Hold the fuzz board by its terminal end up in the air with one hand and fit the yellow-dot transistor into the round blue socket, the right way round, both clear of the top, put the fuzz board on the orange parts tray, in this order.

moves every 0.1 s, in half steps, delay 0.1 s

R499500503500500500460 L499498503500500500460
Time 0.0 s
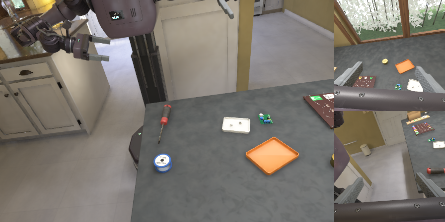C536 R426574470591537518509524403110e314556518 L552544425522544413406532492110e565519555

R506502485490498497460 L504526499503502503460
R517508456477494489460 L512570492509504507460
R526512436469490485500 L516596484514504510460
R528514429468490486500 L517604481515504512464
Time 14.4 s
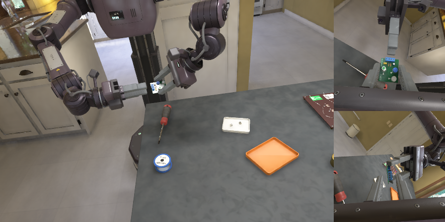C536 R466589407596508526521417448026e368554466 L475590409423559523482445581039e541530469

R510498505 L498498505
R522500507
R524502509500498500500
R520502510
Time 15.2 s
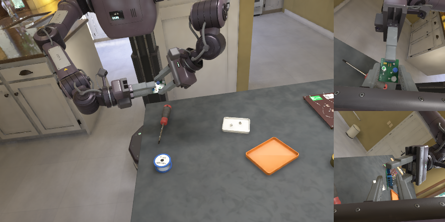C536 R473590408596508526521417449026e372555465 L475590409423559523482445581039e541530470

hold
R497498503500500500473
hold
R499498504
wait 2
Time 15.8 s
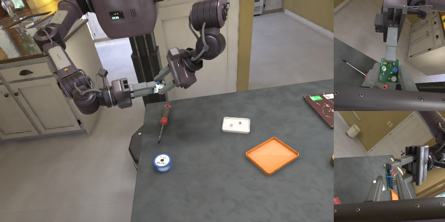C536 R473590408596508526521417448026e372555465 L475590409423559523482445581039e541530470

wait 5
L497498503500500500515
hold
hold
hold
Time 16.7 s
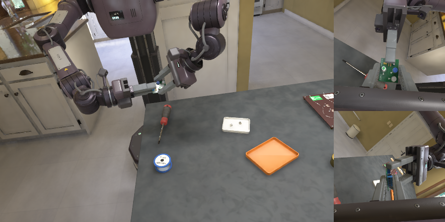C536 R473590408596508526521417448012e372555465 L475590409423559523482445581039e541530469

hold
hold
hold
hold
L510492503
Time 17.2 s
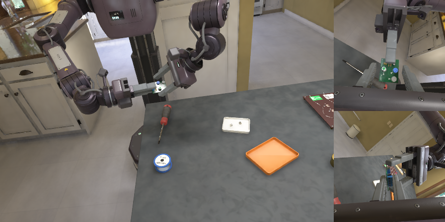C536 R473590408596508526521417448012e372555465 L475590409423559523482445581054e541530469

L534478499e490468497
L549470496499500498500
L554472496499500496500
L552486497501496491462
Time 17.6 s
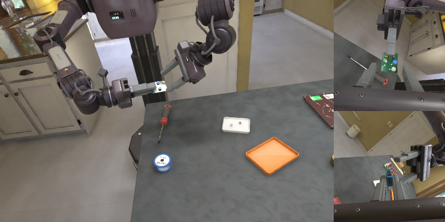C536 R473590408596508526521417448012e372555465 L483585407423560522481445581054e540525470

L551506495504492482500
R496498506505498502500 L549524496506488475500
R493498509515496507500 L547534496507486470500
R491498511523494511500 L550540497506484468500
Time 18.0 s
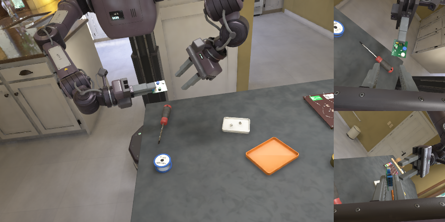C536 R473590408596509528523419446012e373555465 L495588405431570519468446578033e539520470

R492498513525494512500 L550540497503482467500
R492498513527494512500 L550540497503480467500
R490498514527494510500 L550538497501480468500
R490498514527494510500e518500498 L550538497500480468500
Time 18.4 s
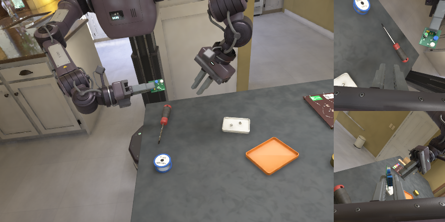C536 R471590410593511534532434432012e374553465 L506597404447584513445454570016e540520470

R492498513525494512500e520498497 L549538496500480468500e499500496
R491498511525492512500e525498498 L551536495500480470500
R489496512525492510500e529502498 L551536495498480471500
R490498514527494510500e527504499 L552538497498478469500
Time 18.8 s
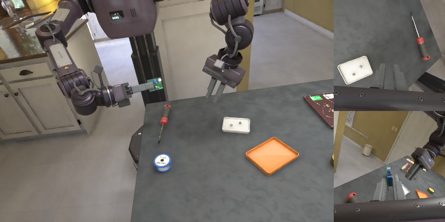C536 R470590412590512541541452423012e376552464 L518606402466594507426469560016e542520472

R492498513527494510500 L552536497496478470500
R490498514525494510500 L552534497494478470500
R490496514525494510500 L553534494494478470500
R494496513520494508500 L539526497497468478500
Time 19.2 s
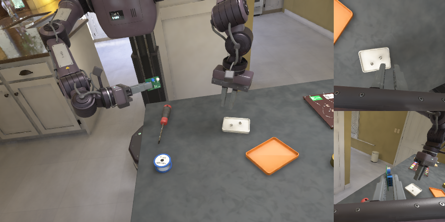C536 R468590414588510547548471417012e380552464 L530614400488599500412489547016e543522473

L517510500500454489500
R496498506503500501500 L501500504502434499500
L497496503503416501500
L498498505504404501500
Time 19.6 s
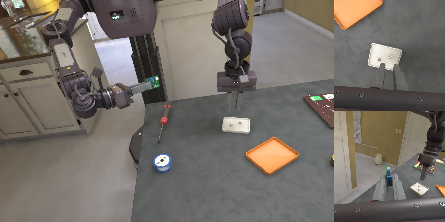C536 R468590415587509549550479416012e382552464 L534617400495600498400495507016e544524473

L497498503505400502500
L499498503505400502500
L499498503505400502500
L497498503505400502500e495508493
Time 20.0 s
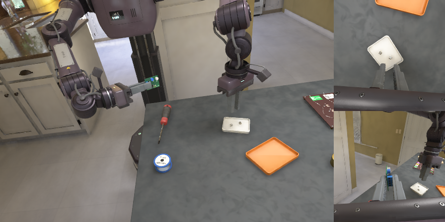C536 R468590415587509549550479416012e382552464 L534617399495600498423495436016e545528473

L498498505504400501500e491498493
L497496503504400501500e494498494
R498496505 L497496503505400502500e494500494
L497498503503408503500
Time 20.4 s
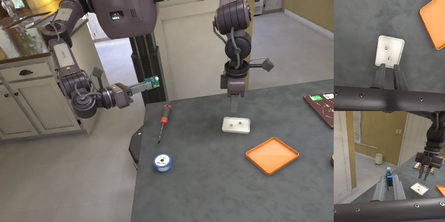C536 R468590415587509549550479416012e382552464 L534617400495600498489497401016e545529473

L499498503503424501500e491498493
L499510504503450501500
L497530503502478499500
L498548505
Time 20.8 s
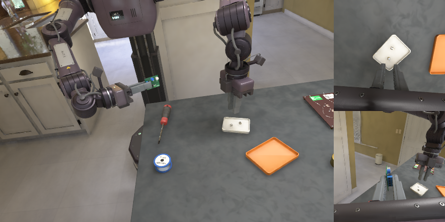C536 R468590415587509549550479416012e382552464 L534619400495600498536500407016e545529473

L499550503
L499538503
hold
hold
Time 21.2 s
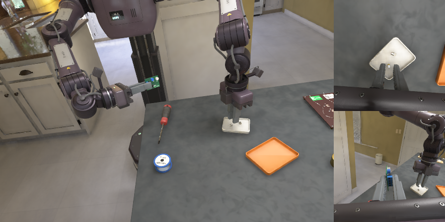C536 R468590415587509549550479416012e382552464 L534629399496600498537500407016e543534471

L498496505
hold
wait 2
L499498503
hold
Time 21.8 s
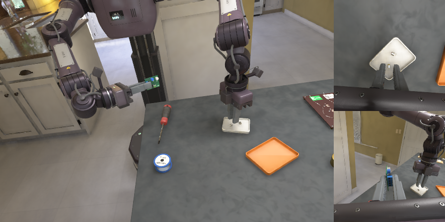C536 R468590415587509549550479416012e382552464 L534628399496600498537500407016e543534472

hold
L499508504
L500520506501498502500
L500522506
L499516504
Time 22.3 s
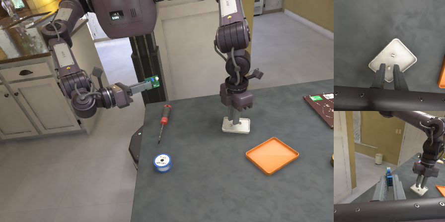C536 R468590415587509549550479416012e382552464 L534631400495600498537500407016e543535471

L498512505
L497506503
hold
hold
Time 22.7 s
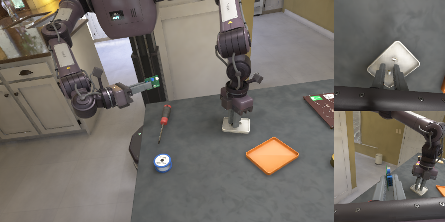C536 R468590415587509549550479416012e382552464 L535634400495600498538501407016e543537471

L499498504500500500484
hold
hold
hold
hold
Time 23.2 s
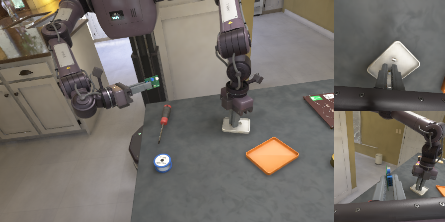C536 R468590415587509549550479416012e382552464 L535634400494600498538501407007e543537471

hold
L497470503
L493442505496502499500
L483440506492510501500
L474452509487520500500
